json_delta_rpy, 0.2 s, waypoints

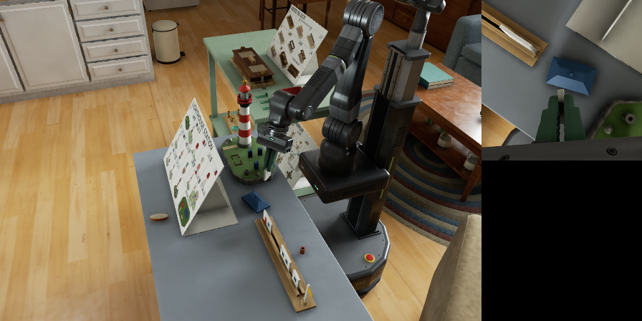R 422 135 889, 30 23 -93, 61 -79 0, 5. Base. Camera 814 1058 1739, -24 -74 -63, -95 31 -1

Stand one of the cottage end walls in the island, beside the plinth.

{"arm": {"position": {"x": -8.8, "y": -52.8, "z": -2.5}, "rotation": {"roll": -0.3, "pitch": 0.0, "yaw": -9.5}, "grip": 0.00}, "base": {"forward": 0.0, "left": 0.2, "turn_left": 0.0}}
